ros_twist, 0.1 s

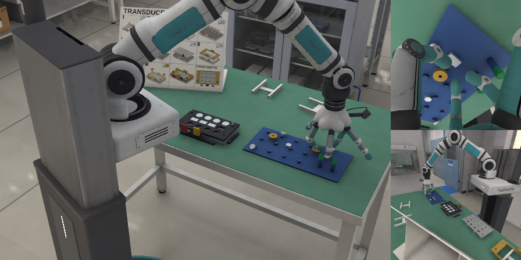R 589 -293 38, 0 -5 -100, -100 0 0, 30, tips 0 -23 133, 113 -37 129, 13 18 133, -13 19 133, -113 -36 129. Base. Camera -474 -977 919, 52 65 -56, 78 -63 -1

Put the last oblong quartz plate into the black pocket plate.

twist: {linear: {x: -0.003, y: 0.008, z: -0.079}, angular: {x: 0.00, y: 0.00, z: 0.00}}
gripper: {position: 0.030}
thumb: {thumb_x: 0.000, thumb_y: 0.000, thumb_z: 0.000}
index: {index_x: 0.000, index_y: 0.000, index_z: 0.000}
middle: {middle_x: 0.000, middle_y: 0.000, middle_z: 0.000}
ring: {ring_x: 0.000, ring_y: 0.000, ring_z: 0.000}
little: {little_x: 0.000, little_y: 0.000, little_z: 0.000}
cmd_vel: {linear: {x: 0.000, y: 0.000}, angular: {z: 0.00}}
